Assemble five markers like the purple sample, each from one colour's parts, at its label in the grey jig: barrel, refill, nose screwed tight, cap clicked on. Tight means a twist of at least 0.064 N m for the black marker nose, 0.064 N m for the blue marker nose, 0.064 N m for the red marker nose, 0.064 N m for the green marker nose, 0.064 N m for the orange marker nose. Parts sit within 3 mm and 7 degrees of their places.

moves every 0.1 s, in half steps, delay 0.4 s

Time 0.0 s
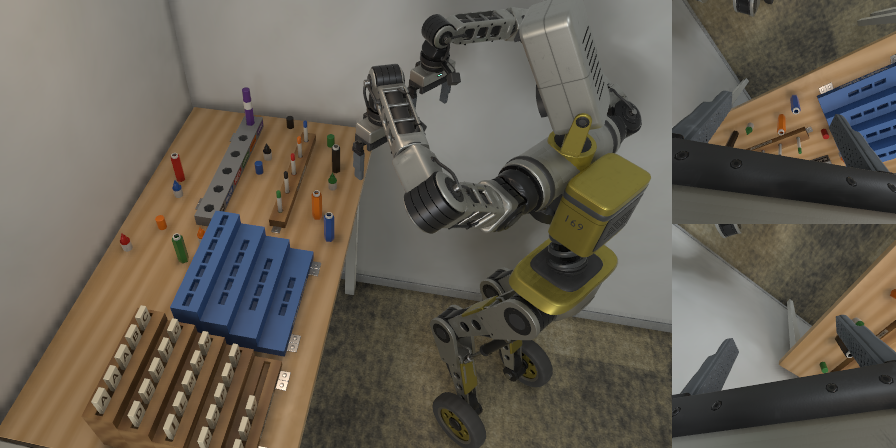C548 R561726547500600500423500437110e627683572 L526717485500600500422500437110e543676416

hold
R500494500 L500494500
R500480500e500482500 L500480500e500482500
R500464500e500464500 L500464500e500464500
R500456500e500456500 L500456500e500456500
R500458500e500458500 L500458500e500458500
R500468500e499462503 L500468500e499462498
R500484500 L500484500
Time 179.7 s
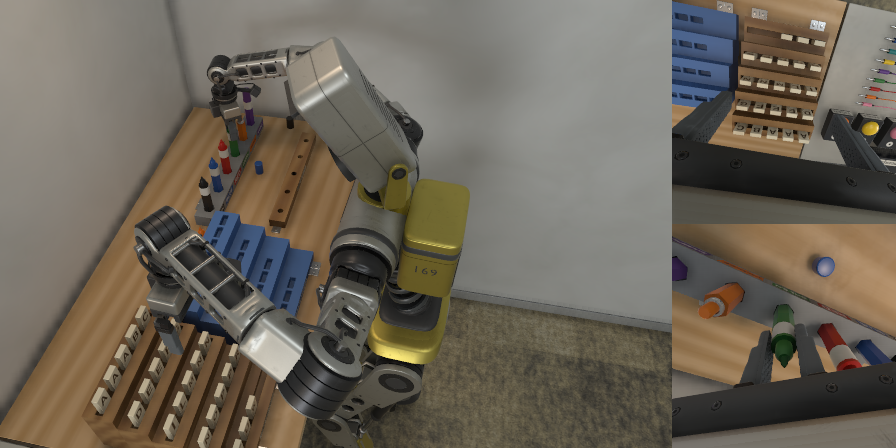C548 R427767572500600500533500406025e496699559 L442706377500600500474500404110e496665331

hold
R501500502500502500519
hold
hold
hold
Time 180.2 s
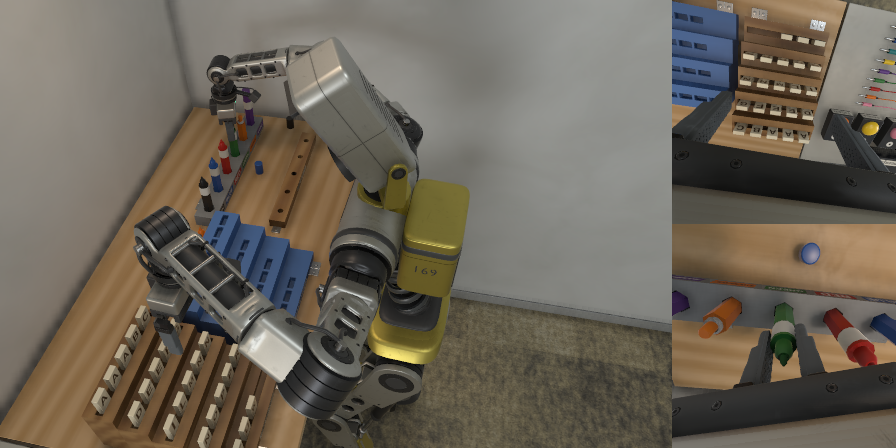C548 R427768572500600500514500401025e496699559 L442706377500600500474500404110e496665331

R499494498500498500500
R498458497500490500500
R498422489500476500506
R495416464499450503500e509456495
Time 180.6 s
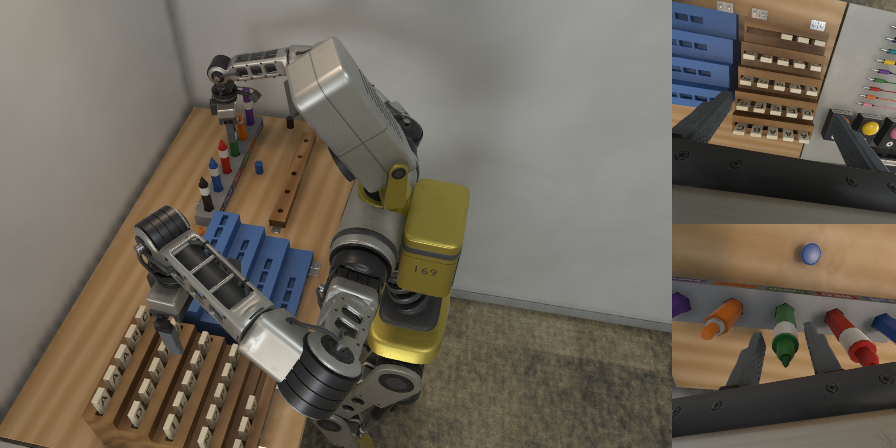C548 R427768572500600500513500401044e497699559 L442706377500600500474500404110e496665331

R490434436499424503500
R485462404498408504500
R480488379498400504500
R479498369495398503500
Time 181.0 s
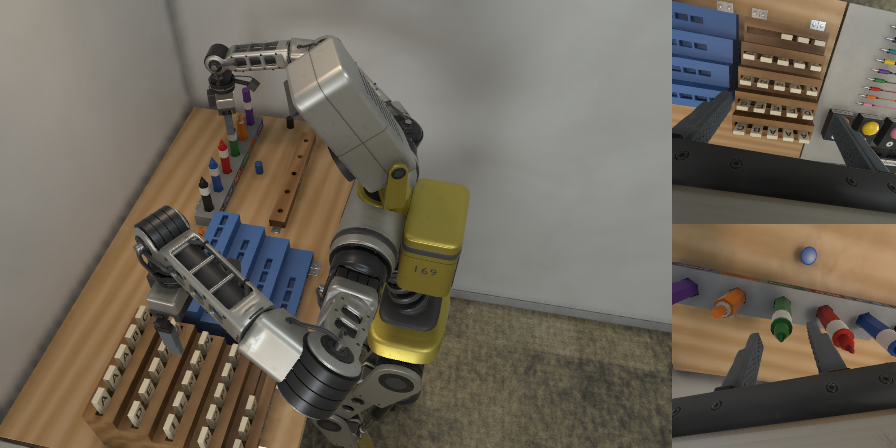C548 R426757570499600500526500403050e497695559 L442706377500600500474500404110e496665331

R478500367494396501500
R479500369494396501500
R479500369496396500500
R479502369495398499500
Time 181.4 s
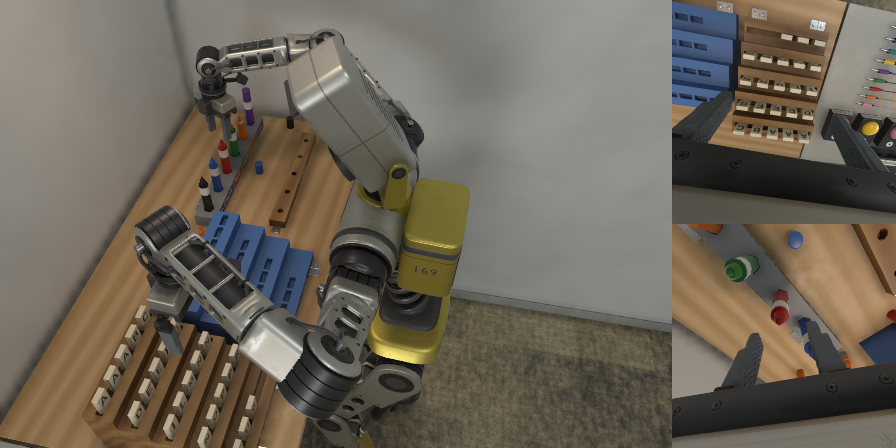C548 R423750548497600497582500443050e497690557 L442706377500600500474500404110e496665331

R480506375495398499500
R485528404495408499500
R490556436496418498500
R492588454496414498500e465544460
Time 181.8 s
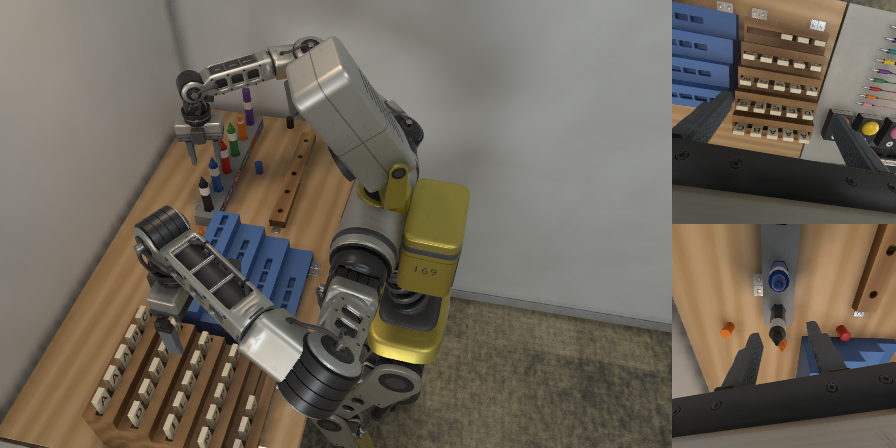C548 R418749520502600493598500517050e487690549 L442706377500600500474500404110e496665331

R492606458496410498500
R494600466498424497500
R496578474498446497500
R496542486498472501500
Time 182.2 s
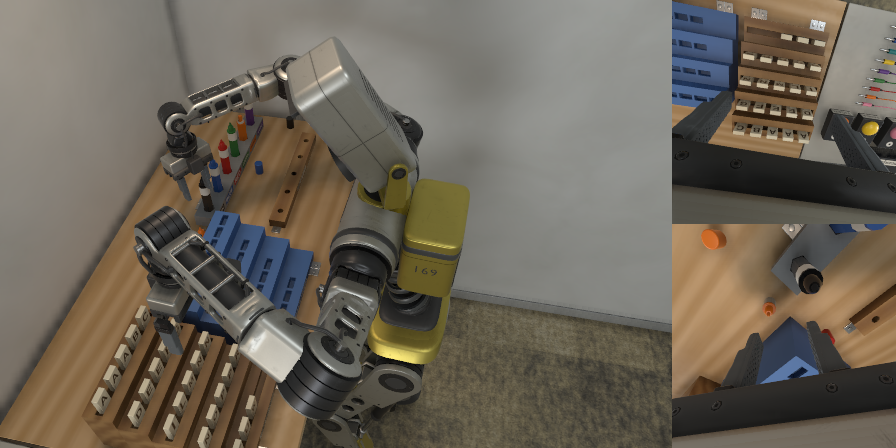C548 R416756502508599493572499570050e476695537 L442706377500600500474500404110e496665331

R498514497
R500500500500498500500
hold
hold
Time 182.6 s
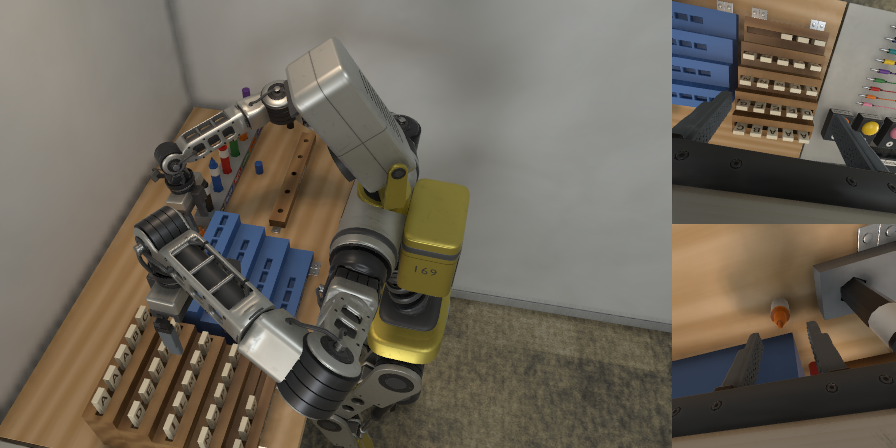C548 R414777494514599497522500598050e469706528 L442706377500600500474500404110e496665331

R498534501
R498566501
R500568500
R500546500501502502460
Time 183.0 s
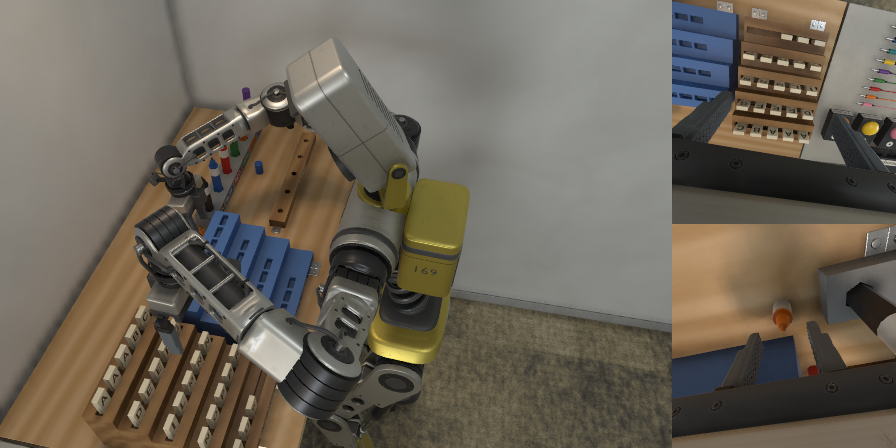C548 R414778494514599497519500598050e469707528 L442706377500600500474500404110e496665331

R500522500501500502460
R500506500500500500471
hold
R501498502500496500500
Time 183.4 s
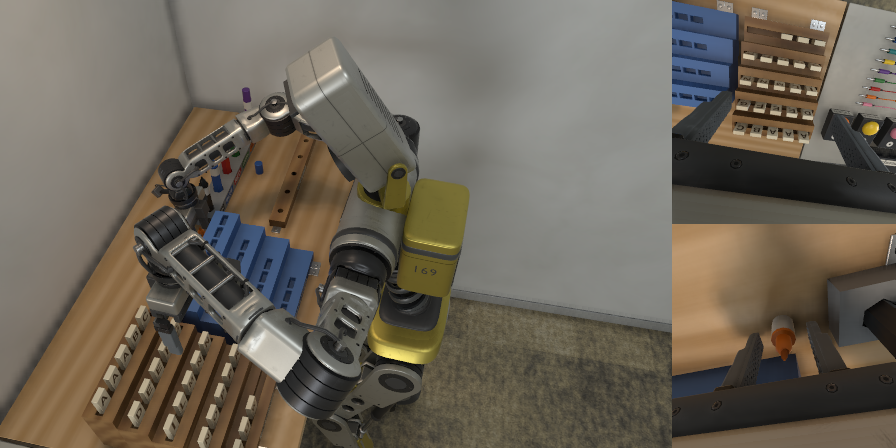C548 R414789494514599497520500598045e468713526 L442706377500600500474500404110e496665331

R501464509500480500500
R501420518500460500500
R506390529500444500500
R509380539500434500500
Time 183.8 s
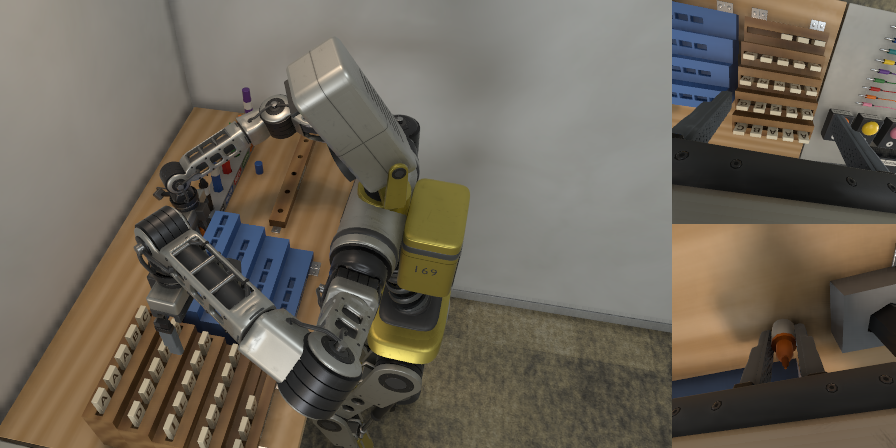C548 R414791494514599497520500598025e468715525 L442706377500600500474500404110e496665331

R508378546499430498500
R510384552499430498500
R512412567499434498500
R515444584502438499500
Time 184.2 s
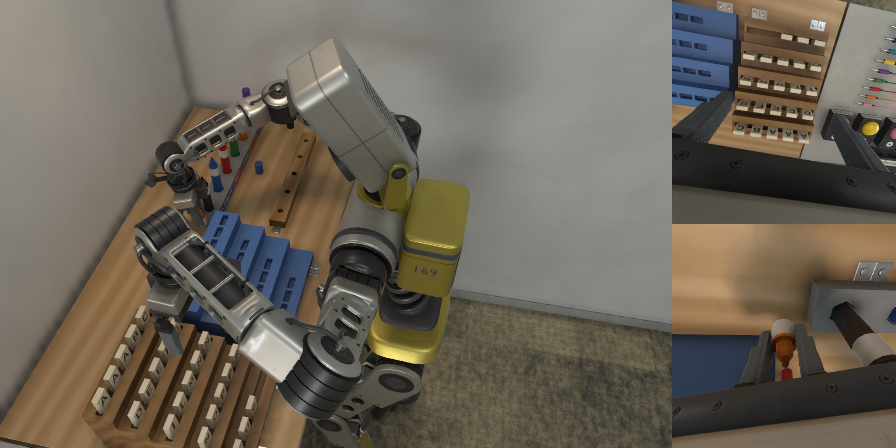C548 R415773499513599502487500599025e470707529 L442706377500600500474500404110e496665331

R518474605502436499500
R519492623500432500500e553492562
R521502631500430500500
R522502629500430500500
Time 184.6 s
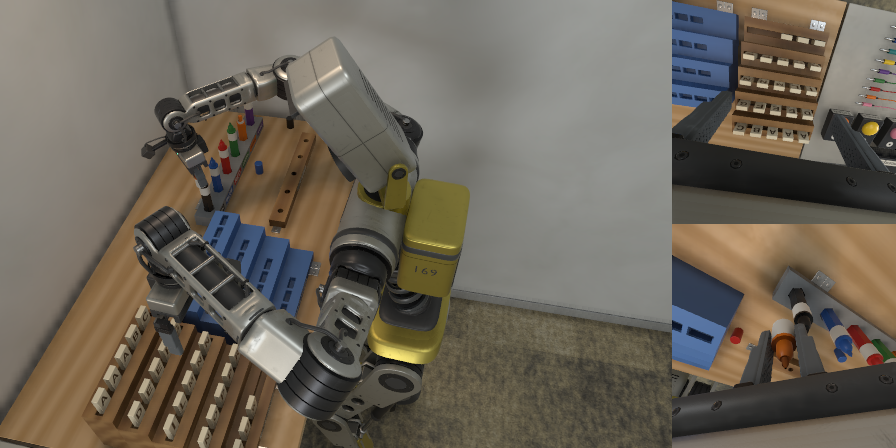C548 R417751512511599508440500580025e475695537 L442706377500600500474500404110e496665331

R522500629500430500500
R520500630502430499500
R520500630502430499500
R521504627500428500500
